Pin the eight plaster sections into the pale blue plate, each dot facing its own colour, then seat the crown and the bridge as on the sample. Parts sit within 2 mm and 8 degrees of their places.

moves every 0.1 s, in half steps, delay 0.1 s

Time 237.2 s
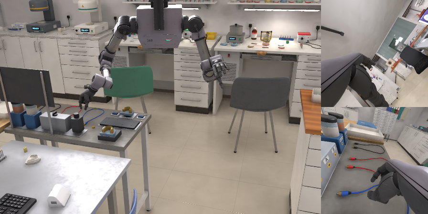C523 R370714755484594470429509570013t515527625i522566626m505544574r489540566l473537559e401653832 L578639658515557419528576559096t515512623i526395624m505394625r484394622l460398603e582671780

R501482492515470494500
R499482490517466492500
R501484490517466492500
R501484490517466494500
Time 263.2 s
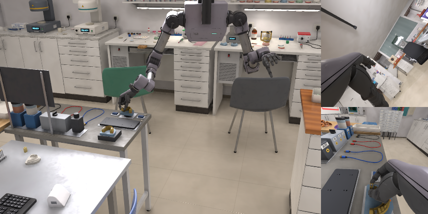C523 R435719759480587454419512558005t515531624i522559625m505544568r488541560l473539555e486666845 L655639698514557419528576559096t515512623i526395624m505394625r484394622l460398603e659671820

R502506500
hold
hold
hold
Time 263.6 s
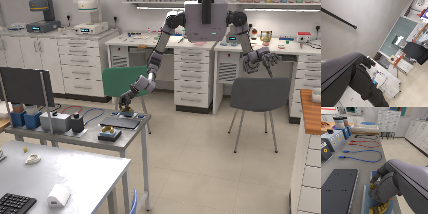C523 R435720759479587455421512560005t515531624i522559625m505544568r488541560l473539555e487667844 L655639698514557419528576559096t515512623i526395624m505394625r484394622l460398603e659671820

R500504500
R500506500
R500506500
R500506500
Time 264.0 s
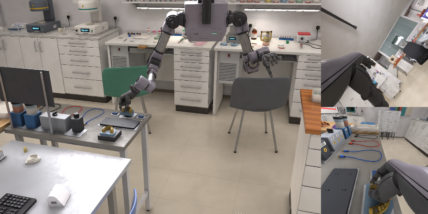C523 R435721759479587455421512560005t515531624i521559625m505544568r488541560l473539555e487667844 L655639698514557419528576559096t515512623i526395624m505394625r484394622l460398603e659671820

R500506500
R500506500
hold
R500502500
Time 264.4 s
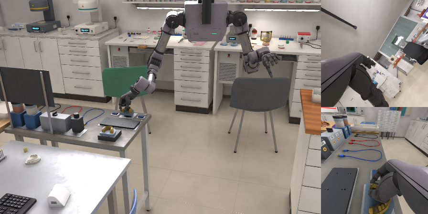C523 R435722759479587455421512560005t515531624i521559625m505544568r488541560l473539555e488667844 L655639698514557419528576559096t515512623i526395624m505394625r484394622l460398603e659671820

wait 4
R500502500
hold
hold
Rt500502500i500498500
Rt500501500i500500501
Rt500499500i500501500
hold
Rt500499500i500502500
Rt500499500i500502500
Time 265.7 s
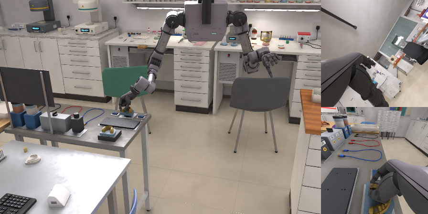C523 R435722759479587455421512560007t514530624i522559625m505544568r488541560l473539555e488667844 L655639698514557419528576559096t515512623i526395624m505394625r484394622l460398603e659671820

Rt500497500i500504500
Rt500497500i500505500
Rt500497500
Rt500498500i500504501
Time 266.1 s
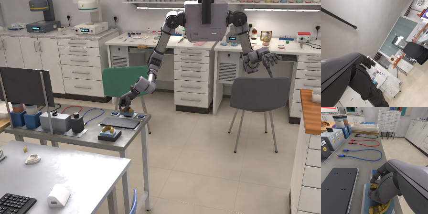C523 R435722759479587455421512560010t515527624i522562625m505544568r488541560l473539555e488667844 L655639698514557419528576559096t515512623i526395624m505394625r484394622l460398603e659671820

Rt500499500
Rt500501500
Rt500502500i500504501
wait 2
R500488500i500501500m500500501r500500501
R500474500i500498500
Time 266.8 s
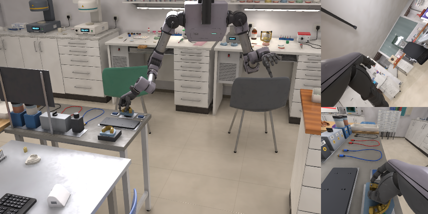C523 R435722759479587455421512560012t515528624i522566626m505544568r488541560l473539555e488667844 L655639698514557419528576559096t515512623i526395624m505394625r484394622l460398603e659671820

R500464500i500499500m500500502r500499502l500499502
R500466500m500500504r500499504l500499503
R500476500t500499500m500500504l500499503
Rm500500503r500500503l500500502
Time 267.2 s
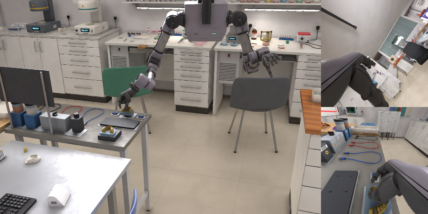C523 R435717759479587455421512560011t515528624i522565626m505543570r489540562l473538556e485666845 L655639698514557419528576559096t515512623i526395624m505394625r484394622l460398603e659671820

Rm500500502r500500502l500500502
hold
Ri500501500
Rt500496501i500506501
Rt500484503i502519503
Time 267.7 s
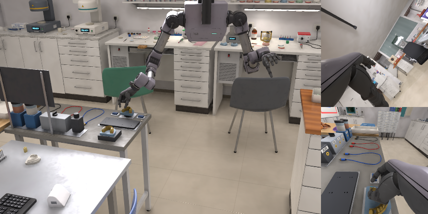C523 R435715759479587455421512560012t514527624i522566626m505543574r489540566l473537560e485666845 L655639698514557419528576559096t515512623i526395624m505394625r484394622l460398603e659671820

Rt501472501i503531501
Rt501468498i503530498
Rt501477496i502519496
Rt500488497
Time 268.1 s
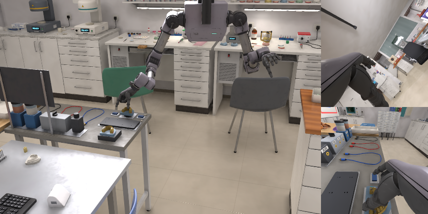C523 R435715759479587455421512560055t515500626i525597627m505543574r489540566l473537560e485666845 L655639698514557419528576559096t515512623i526395624m505394625r484394622l460398603e659671820

hold
hold
hold
hold
hold
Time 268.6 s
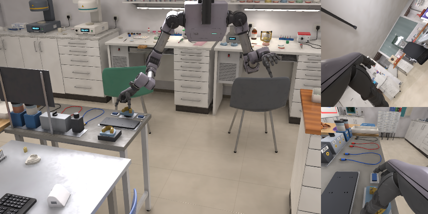C523 R435715759479587455421512560070t515488623i526603625m505543574r489540566l473537560e485666845 L655639698514557419528576559096t515512623i526395624m505394625r484394622l460398603e659671820

R502498496506494501500t500504501i500499500
R505496493510490501500t500509501i500496500
R507498489516484502500t500512501i500494500
R507504491520480502500t500512499i500494499
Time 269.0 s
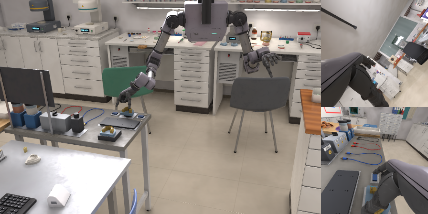C523 R436714758481589458418509556060t515495624i525597627m505543574r489540566l473537560e485666844 L655639698514557419528576559096t515512623i526395624m505394625r484394622l460398603e659671820

R507508491522478501500t500511495i500494499
R507510491522478501500t500510490i500493497
R507508491522478503500t500510487i499492493
R507508491522478503500t500510489i500491488
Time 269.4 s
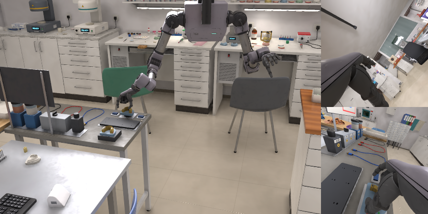C523 R438716757485594469410500544040t516510617i524588624m505543574r489540566l473537560e487667841 L655639698514557419528576559096t515512623i526395624m505394625r484394622l460398603e659671820

R507508491522478503500t500510494i500491487
R505508493522478503500t500510498i499491491
R505508493522478503500i499491496
R505508491522478503500i499490499
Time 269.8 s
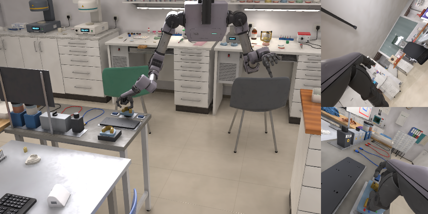C523 R439718756487598483404493528021t516523609i523575610m505543574r489540566l473537560e490669837 L655639698514557419528576559096t515512623i526395624m505394625r484394622l460398603e659671820

R507510491522478501500t500501500
R507508491522478501500i500495500
R507510493522478503500i500496500
R507514493522478503500t500500501
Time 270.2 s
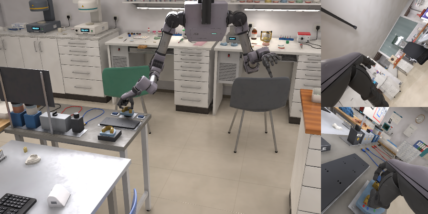C523 R440719754488599496401488511012t516527607i523566609m505543574r489540566l473537560e492669833 L655639698514557419528576559096t515512623i526395624m505394625r484394622l460398603e659671820

R509518493522478503500t500501501
R509520493522478503500t500497502
R511524495520482502500t501499502i500497499m500500498r500500499l500500499
R508528497516486502500t502499502i500496498m500500497r500500497l500500497
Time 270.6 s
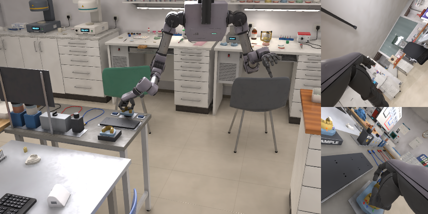C523 R441720753485599509401486493007t514531605i522563609m505543574r489540566l473537560e494670830 L654639697514557419528576559096t515512623i526395624m505394625r484394622l460398603e659670820

Rm500500497
R505526507504498500500t502497503i500503501m500500502r500500502l500500501
Rt502497505r500500503
R505524507t503496506
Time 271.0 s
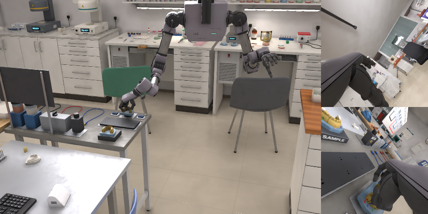C523 R441720752485598514402487487005t512532603i522562609m505543573r489540565l473537558e495670828 L654639697514557419528576559096t515512623i526395624m505394625r484394622l460398603e659671820

R505522507l500500501
R509518505500494502500t504495507
R514516502500486500500t504494508
R520518500500476498500t505492508
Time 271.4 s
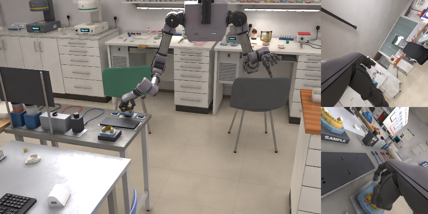C523 R442720752485598513402487486005t512534604i522564609m505543574r489540566l473537560e495670828 L654639697514557419528576559096t515512623i526395624m505394625r484394622l460398603e659671820

R525520497500470496500t506490508
R527524497500466496500t506487507
R527526497500462496500t506484508
R519514492500460496500t501495501
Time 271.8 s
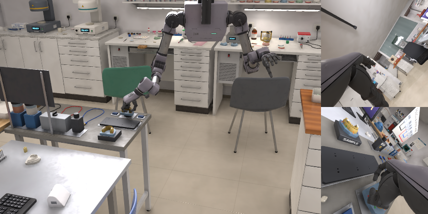C523 R446723750485598511408490463012t518527612i522564609m505543574r489540566l473537560e495671833 L655639698514557419528576559096t515512623i526395624m505394625r484394622l460398603e659671820

R513504490500462496500t497503497
R515506490500462496500t496506496
R517508494500460496500
R513506492499460494500
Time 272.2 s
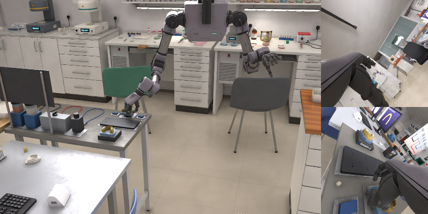C523 R449724748485599508421493439011t516528610i522564609m505543574r489540566l473537560e494670839 L655638698514557419528576559096t515512623i526395624m505394625r484394622l460398603e659671820

R513504492499462494500t500501499
R513504492501464494500
R515506492501462494500
R515506490501462494500
